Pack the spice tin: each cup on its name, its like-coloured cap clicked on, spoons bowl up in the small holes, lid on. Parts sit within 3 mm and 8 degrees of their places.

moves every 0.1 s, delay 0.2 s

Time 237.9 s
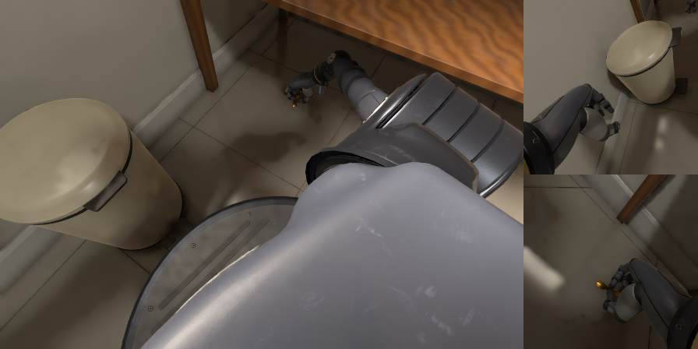C564 R532671410500600500409500541000t518537605i519555607m506544563r490542557l478541551e569601328 L381574243500600500517500402010t515471624i515436625m507456574r490460566l479461560e397540142 E455565

R501493500
R500498500
hold
hold
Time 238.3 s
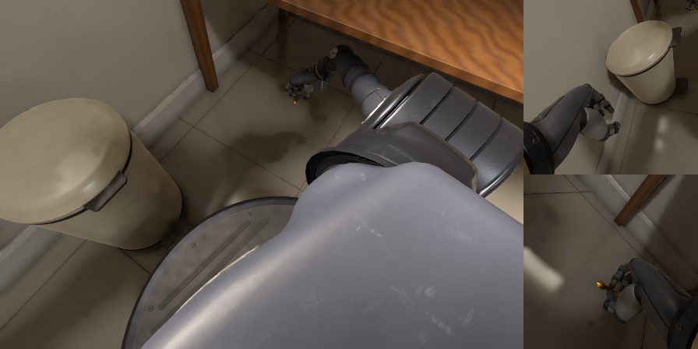C564 R533668410500600500409500541000t518537605i519555607m506545563r490543556l478542550e571601328 L381574243500600500517500402010t515471624i515436625m507456574r490460566l479461560e397540142 E455565

R491498493
R481496486
R471496477500501500500
R463494471
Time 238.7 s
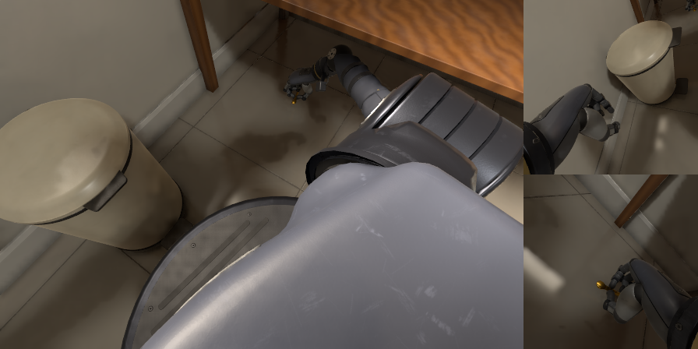C564 R529667407500600500409500541000t518537605i519555607m506545563r490543556l478542550e572602326 L381574243500600500517500402010t515471624i515436625m507456574r490460566l479461560e397540142 E455565

R458493467
R457493466500501500500
R457493467
R457492467
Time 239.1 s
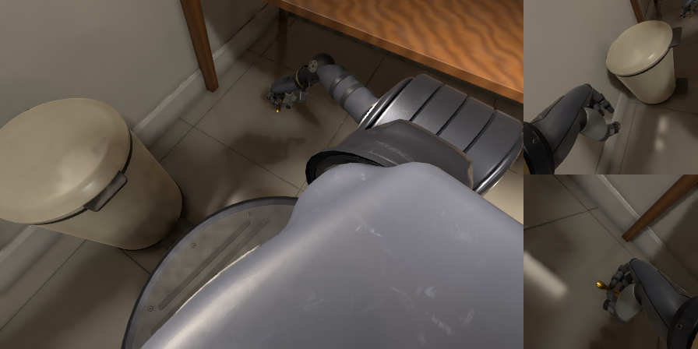C564 R512664393500600501409500542000t518537605i519555607m506545563r490543556l478542550e574606318 L381574243500600500517500402010t515471624i515436625m507456574r490460566l479461560e397540142 E455565

R457490467499501500500
R457488468
R458482471500501501500
R459477473e480512496
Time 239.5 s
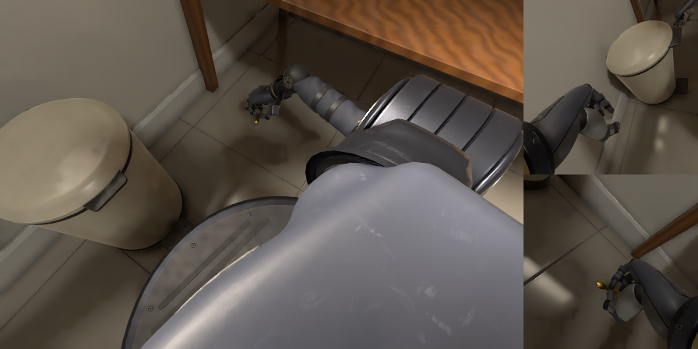C564 R493660379500600500410500543000t518537605i519555607m506545563r490543556l478542550e570610314 L381574243500600500517500402010t515471624i515436625m507456574r490460566l479461560e397540142 E455565

R460472476
R462468479499501500500
R465462483
R467459486
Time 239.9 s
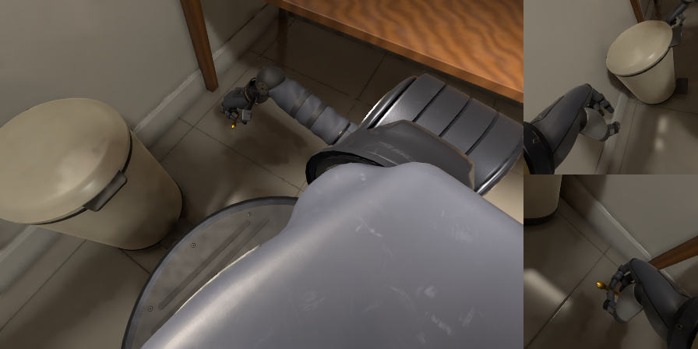C564 R475648369500600500410500544000t518537605i519555607m506545563r490543556l478542550e561614314 L381573243500600500517500402010t515471624i515436625m507456574r490460566l479461560e397540142 E455565

R469456488500501500500
R471455490
R472454491
R472454491500501500500e460493518
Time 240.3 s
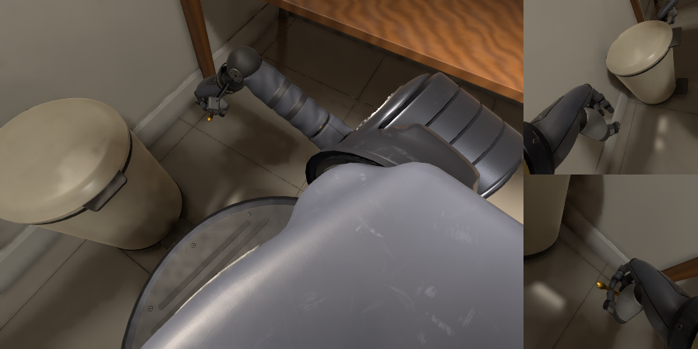C564 R462630364500600500411500546000t518537605i519555607m506545563r490543556l478542550e549614321 L381573243500600500517500402010t515471624i515436625m507456574r490460566l479461560e397540142 E455565

R472454492
R473457492
R479466494
R486477495
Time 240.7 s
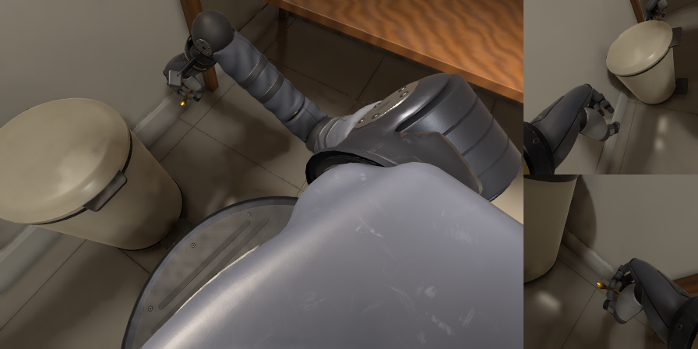C564 R450610360500600500411500547000t518537605i519555607m506545563r490543556l478542550e532610329 L381574243500600500517500402010t515471624i515436625m507456574r490460566l479461560e397540142 E455565

R493488497
hold
hold
hold
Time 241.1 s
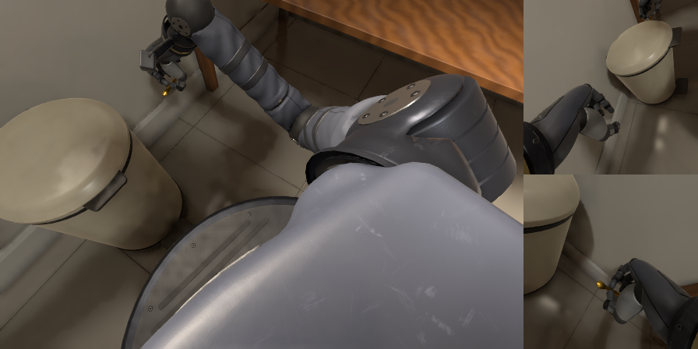C564 R446604359500600500411500547000t518537605i519555607m506545563r490543556l478542550e526607332 L381574243500600500517500402010t515471624i515436625m507456574r490460566l479461560e397540142 E455565

R500500501500501500500
hold
R500498500 L500498500
R500495500e500496499 L500495500e500495500
R500492500e500492499 L500492500e501490499
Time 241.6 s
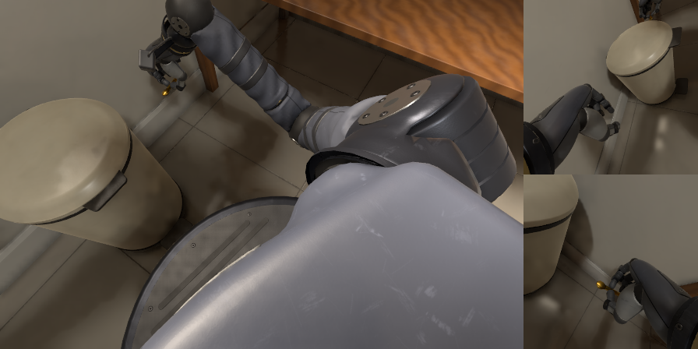C564 R446604359500600500412500547000t518537605i519555607m506545563r490543556l478542550e526607332 L381573243500600500517500402010t515471624i515436625m507456574r490460566l479461560e397540142 E455565

R500489500e500489499 L500489500e501487499
R500486500t500503499i501494497e500486500 L500486500e500486500
R500482500e500482500 L500482500e500482500
R500479500e500480500 L500479500e500480500
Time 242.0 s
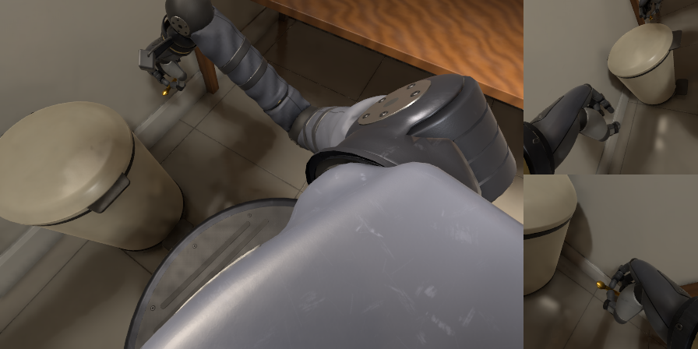C564 R446604359500600500412500547000t518537605i519555607m506545563r490543556l478542550e525606332 L381573243500600500517500402010t515471624i515436625m507456574r490460566l479461560e397539142 E455565

R500477500e499478501 L500477500e500480500
R500474500e498477502 L500474500e499480501
R500476500e499478501 L500476500e499480501
R500477500e500479500 L500478500e500479500
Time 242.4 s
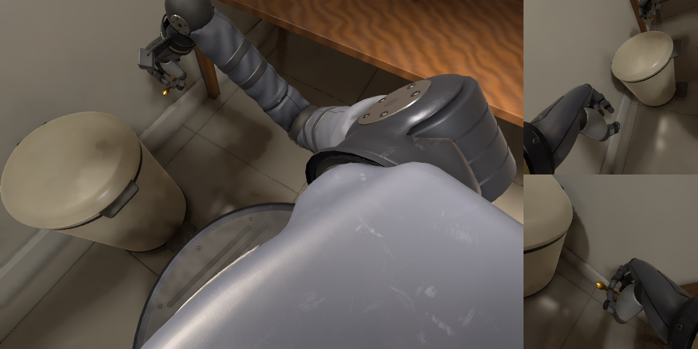C564 R446603359500600500412500547000t518536606i519554608m506545563r490543556l478542550e525606332 L381572243500600500517500402010t515471624i515436625m507456574r490460566l479461560e396539142 E455565

R500480500e501479500 L500480500e500479500
R500478500e500479500 L501478500e500479500
R500479500e500479500 L501478500e500479500
R500478500e500479500 L500478500e500479500
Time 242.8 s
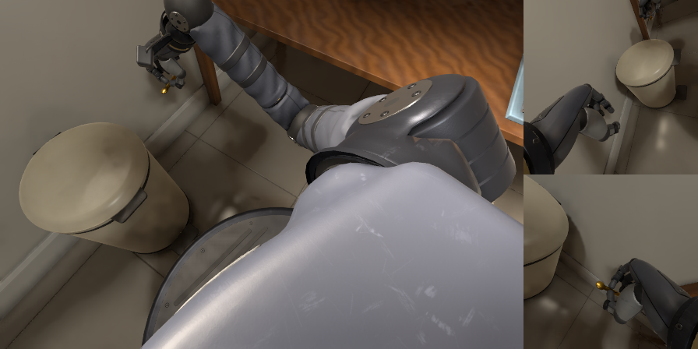C564 R446602359500600500412500547000t518536606i519554608m506545563r490543556l478542550e525605332 L381572243500600500517500402010t515471624i515436625m507456574r490460566l479461560e396539142 E455565

R500480500e501480499 L500480500e500478500
R500479500e501479500 L500480500e500478500
R500478500e500479500 L500478500e500479500
R500479500e500479500 L500479500e500479500
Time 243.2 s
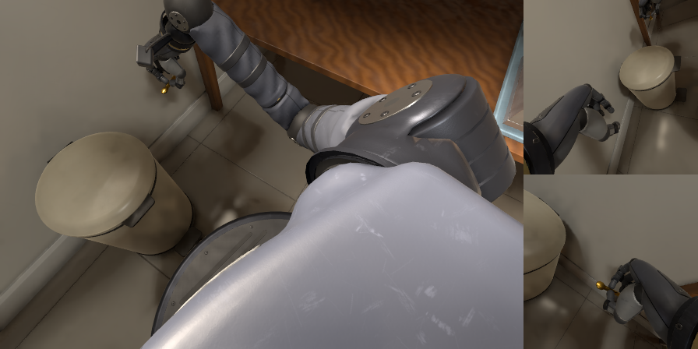C564 R446602359500600500412500547000t518536606i519554608m506545563r490543556l478542550e525605332 L381572243500600500517500402010t515471624i515436625m507456574r490460566l479461560e396539142 E455565

R500480500e501480499 L500480500e500479500
R501479500e501479500 L500479500e500478500
R500479500e500479500 L500478500e500478500
R500480500e500480500 L500480500e500479500
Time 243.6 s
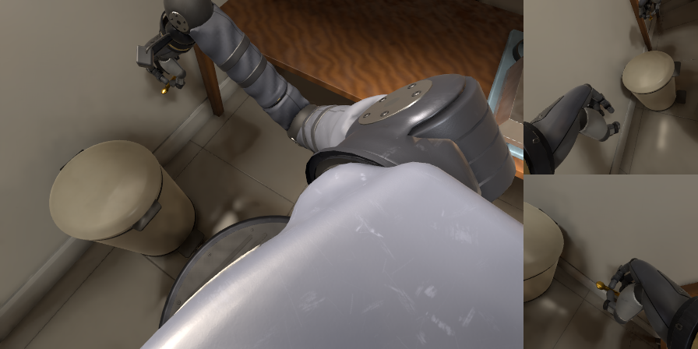C564 R446602359500600500412500547000t518536606i519554608m506545563r490543556l478542550e525606332 L381572243500600500517500402010t515471624i515436625m507456574r490460566l479461560e396539142 E455565

R500480500e500480500 L500480500e500480500
R500480500e500480500 L500480500e500480500
R500480500e500480500 L500480500e500480500
R500480500e500480500 L500480500e500480500
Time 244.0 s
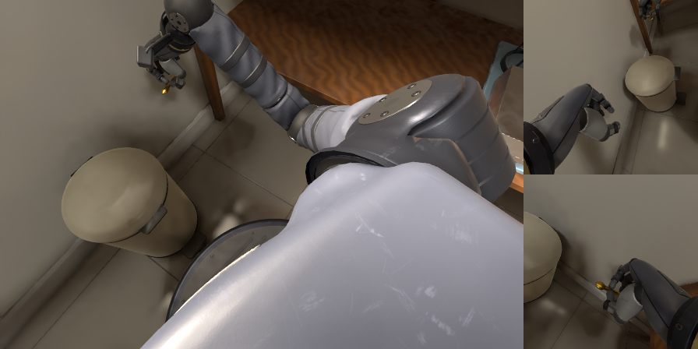C564 R446602359500600500412500547000t518536606i519554608m506545563r490543556l478542550e525606332 L381572243500600500517500402010t515471624i515436625m507456574r490460566l479461560e396539142 E455565

R500478500e500479500 L500479500e500480500
R500478500e500479500 L500479500e500479500
R500480500e501480499 L500480500e500479500
R500480500e500479500 L500479500e500479500
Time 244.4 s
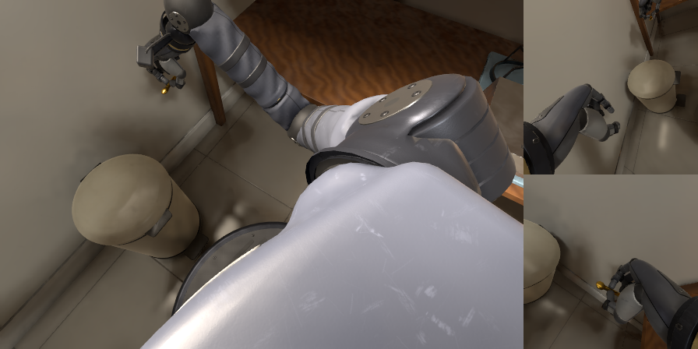C564 R446602359500600500412500547000t518536606i519554608m506545563r490543556l478542550e525605332 L381572243500600500517500402010t515471624i515436625m507456574r490460566l479461560e396539142 E455565

R500478500e500479500 L500477500e500479500
R500479500e500479500 L500479500e500479500
R500479500e500479500 L500480500e500479500
R500479500e500479500 L500480500e500479500
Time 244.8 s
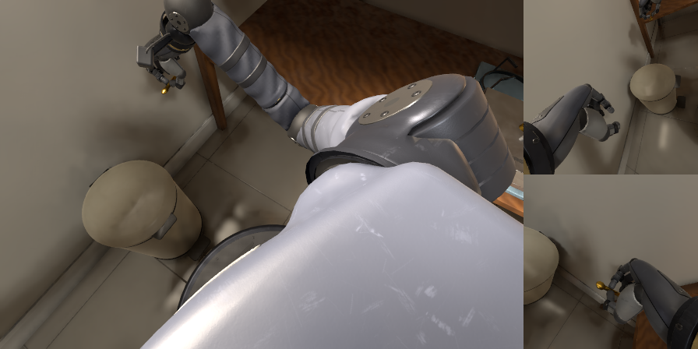C564 R446602359500600500412500547000t518536606i519554608m506545563r490543556l478542550e525607332 L381572243500600500517500402010t515471624i515436625m507456574r490460566l479461560e396540142 E455565

R501479500e500479500 L501479500e501479499
R501478500e500479500 L501478500e500479500
R500479500e500479500 L500479500e500479500
R500479500e500479500 L500479500e500479500
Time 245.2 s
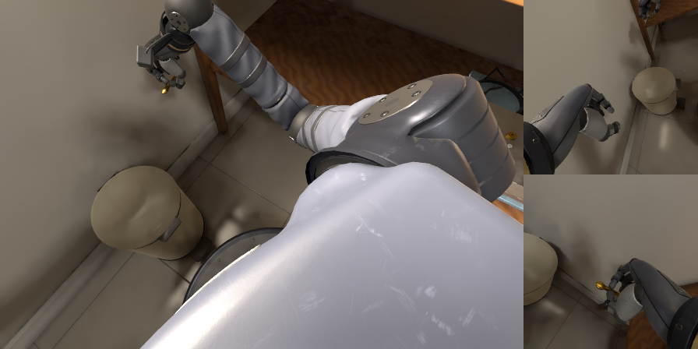C564 R446602359500600500412500547000t518536606i519554608m506545563r490543556l478542550e525606332 L381572243500600500517500402010t515471624i515436625m507456574r490460566l479461560e396539142 E455565

R500479500e500479500 L500479500e500479500
R500478500e500479500 L500478500e500479500
R500479500e500479500 L500479500e500479500
R500480499e500480500 L500480500e500479500
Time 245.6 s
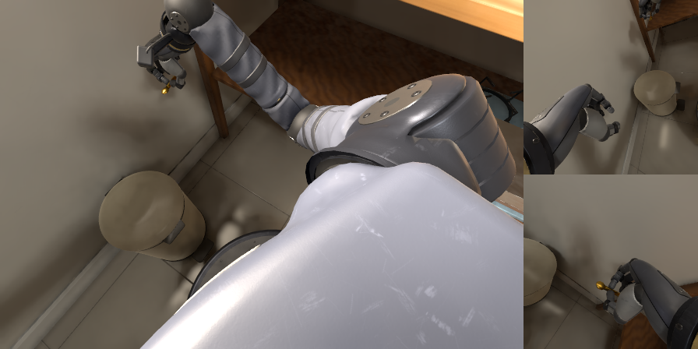C564 R446602359500600500412500547000t518536606i519554608m506545563r490543556l478542550e525605332 L381572243500600500517500402010t515471624i515436625m507456574r490460566l479461560e396539142 E455565

R500481500e500480500 L500481500e500480500
R500482500e501481499 L500482500e501480499
R500485500e503482498 L500485500e502479499
R500489500e503486498 L500489500e501483499
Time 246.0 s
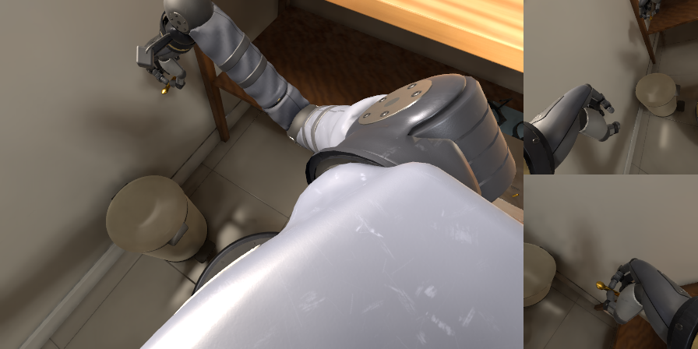C564 R446602359500600500412500547000t518536606i519554608m506545563r490543556l478542550e525607332 L381572243500600500517500402010t515471624i515436625m507456574r490460566l479461560e396540142 E455565

R500492500e501491499 L500492500e501490499
R500496500 L500495500
hold
hold
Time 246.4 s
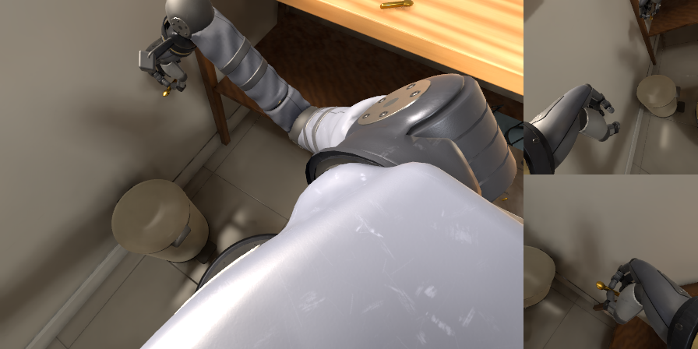C564 R446604359500600500412500547000t518536606i519554608m506545563r490543556l478542550e526607332 L381574243500600500517500402010t515471624i515436625m507456574r490460566l479461560e397540142 E455565

hold
hold
R500497500 L500498500
R500495500e500495500 L500496500e500495500
R500492500e501491499 L500492500e501491499
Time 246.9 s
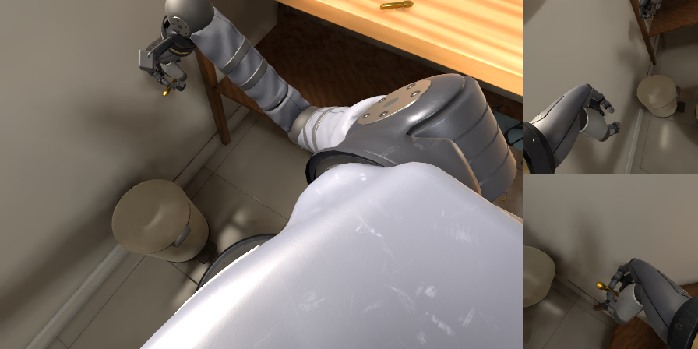C564 R446604359500600500412500547000t518536606i519554608m506545563r490543556l478542550e525607332 L381573243500600500517500402010t515471624i515436625m507456574r490460566l479461560e397540142 E455565

R501489500e501488499 L501488499e501487499
R501486500e500486500 L501485500e500485500
R500482500e500483500 L500483500e500483500
R500479500e500480500 L500480500e500480500
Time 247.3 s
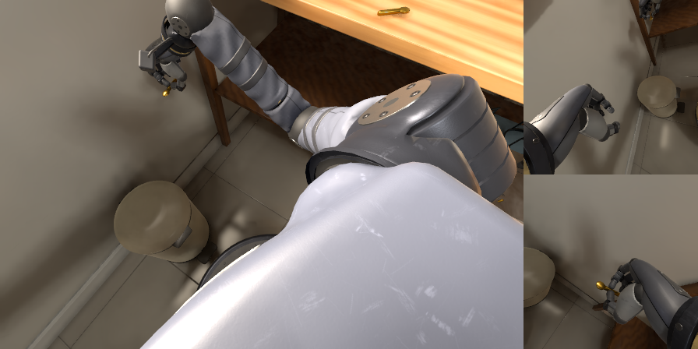C564 R446604359500600500412500547000t518536606i519554608m506545563r490543556l478542550e526607332 L381573243500600500517500402010t515471624i515436625m507456574r490460566l479461560e397539142 E455565

R500477500e499478501 L500477500e500479500
R500474500e498477502 L500475500e499480501
R500474500e498477502 L500474500e499480501
R500476500e499478501 L500476500e500479500
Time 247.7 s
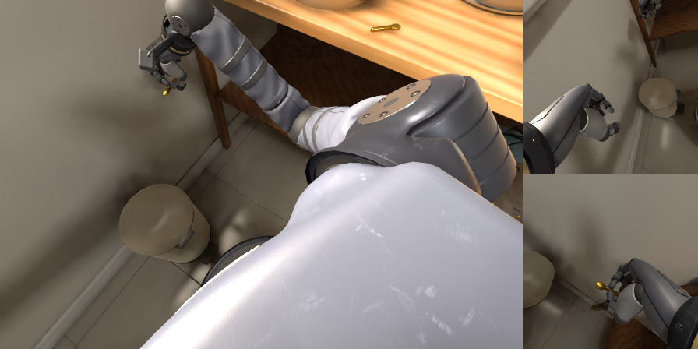C564 R446603359500600500412500547000t518536606i519554608m506545563r490543556l478542550e525606332 L381573243500600500517500402010t515471624i515436625m507456574r490460566l479461560e396539142 E455565

R500479500e500479500 L500479500e500479500
R500480500e500479500 L500480500e500479500
R500480500e500480500 L500479500e500479500
R500481500t501504499e500480500 L500480500e500480500
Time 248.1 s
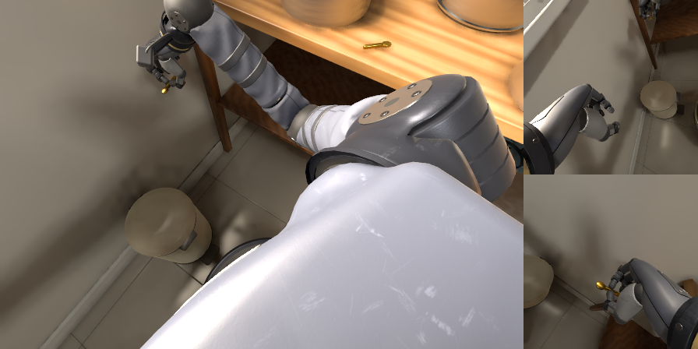C564 R446602359500600500412500547000t518536606i519554608m506545563r490543556l478542550e525605332 L381572243500600500517500402010t515471624i515436625m507456574r490460566l479461560e396539142 E455565

R500479500e500480500 L500480500e500480500
R500480500e501480500 L500480500e500480500
R500479500e500480500 L500479500e500480500
R501480500e500480500 L501479500e500480500
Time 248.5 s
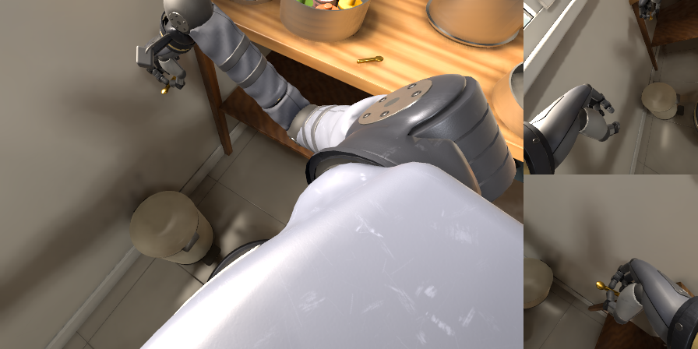C564 R446602359500600500412500547000t518536606i519554608m506545563r490543556l478542550e525605332 L381572243500600500517500402010t515471624i515436625m507456574r490460566l479461560e396539142 E455565

R500479500e500480500 L501480500e500480500
R500480500e500480499 L500481500e500480500
R500479500e500479500 L500479500e500479500
R500479500e500479500 L500478500e500479500
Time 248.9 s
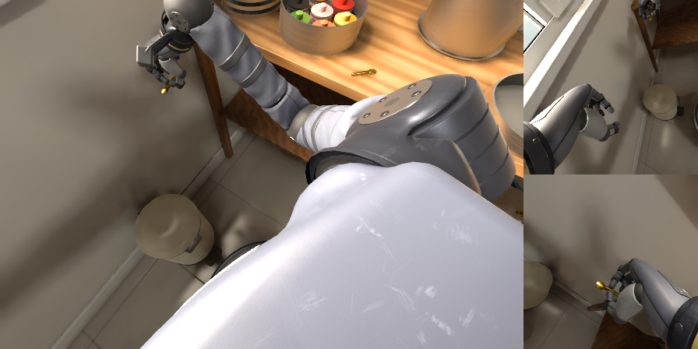C564 R446602359500600500412500547000t518536606i519554608m506545563r490543556l478542550e525607332 L381572243500600500517500402010t515471624i515436625m507456574r490460566l479461560e396540142 E455565

R500479500e500479500 L500479500e500479500
R500478500e500479500 L500478500e500479500
R500479500e500479500 L500479500e500479500
R500479500e501479500 L500480500e500479500
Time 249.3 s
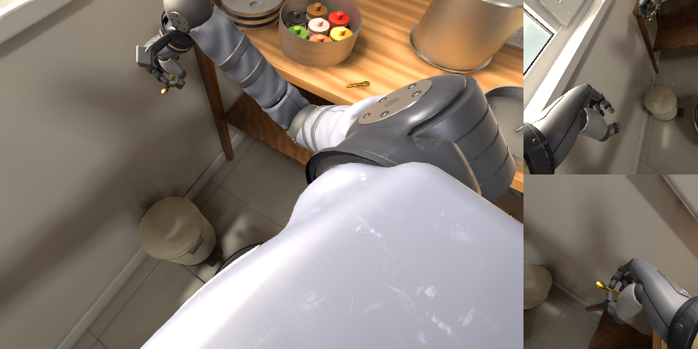C564 R446602359500600500412500547000t518536606i519554608m506545563r490543556l478542550e525605332 L381572243500600500517500402010t515471624i515436625m507456574r490460566l479461560e396539142 E455565

R501479500e500479500 L500479500e500478500
R501479500e500479500 L500478500e500479500
R500480500e500480500 L500480500e500479500
R500480500e500480500 L500480500e500480500
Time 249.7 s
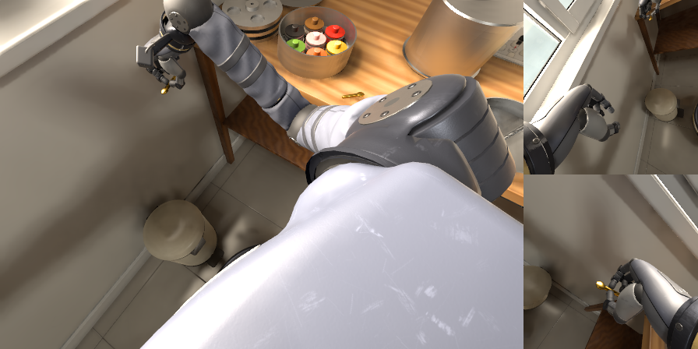C564 R446602359500600500412500547000t518536606i519554608m506545563r490543556l478542550e525607332 L381572243500600500517500402010t515471624i515436625m507456574r490460566l479461560e396540142 E455565

R500479500e500480500 L501480500e500480500
R500479500e500480500 L501479500e500479500
R500479500e500480500 L500480500e500480500
R500481500e501480500 L500480500e500480500
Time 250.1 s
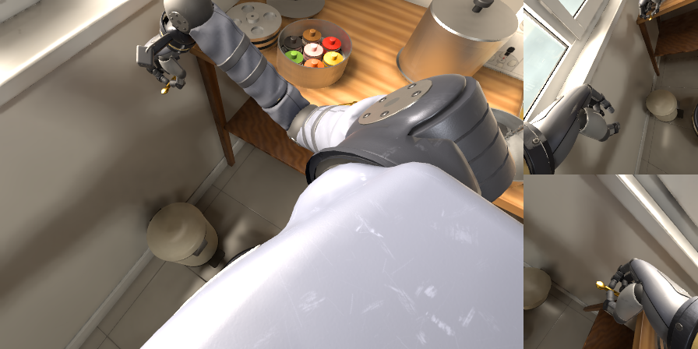C564 R446602359500600500412500547000t518536606i519554608m506545563r490543556l478542550e525607332 L381572243500600500517500402010t515471624i515436625m507456574r490460566l479461560e396540142 E455565

R500480500e501480500 L500480500e500480500
R500480500e500480499 L500480500e500479500
R500478500e500479500 L500478500e500479500
R500478499e500479500 L500478500e500479500
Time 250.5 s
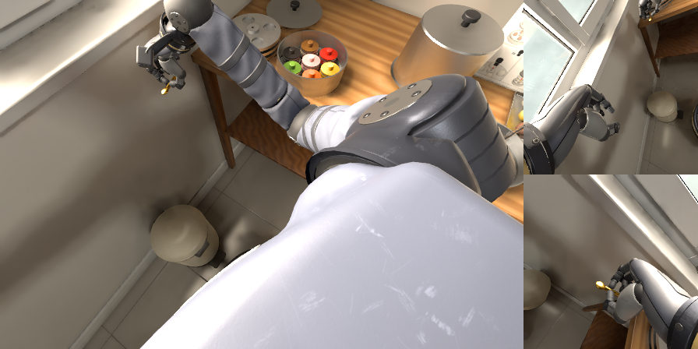C564 R446602359500600500412500547000t518536606i519554608m506545563r490543556l478542550e525605332 L381572243500600500517500402010t515471624i515436625m507456574r490460566l479461560e396539142 E455565

R501479500e500479500 L500479500e500479500
R500479500e500479500 L500479500e500479500
R500479500e500479500 L500479500e501479499
R500479500e500479500 L501479500e501479499
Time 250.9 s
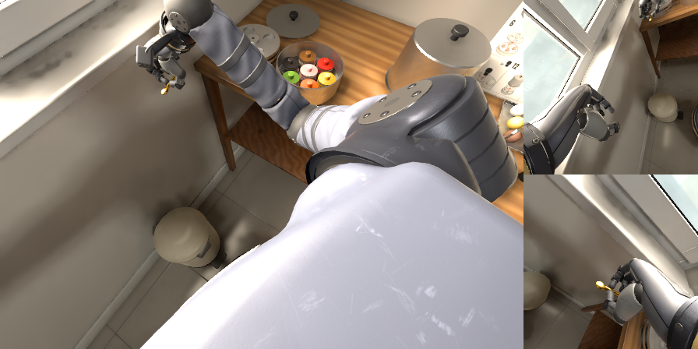C564 R446602359500600500412500547000t518536606i519554608m506545563r490543556l478542550e525606332 L381572243500600500517500402010t515471624i515436625m507456574r490460566l479461560e396539142 E455565

R501480500e501480500 L501480500e500479500
R500481500e501481499 L500481500e500480500
R500484500e502481498 L500484500e501479499
R500487500e502484498 L500487500e502481499
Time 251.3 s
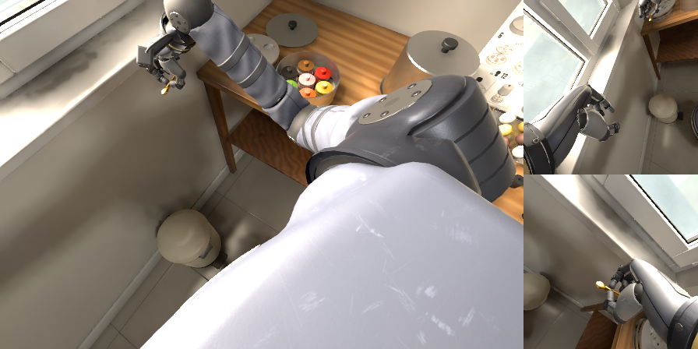C564 R446602359500600500412500547000t518536606i519554608m506545563r490543556l478542550e525606332 L381572243500600500517500402010t515471624i515436625m507456574r490460566l479461560e396539142 E455565

R500490500e502489499 L500491499e501487499
R500494500e500494500 L500494500e500494500
R500497500 L500496500
hold
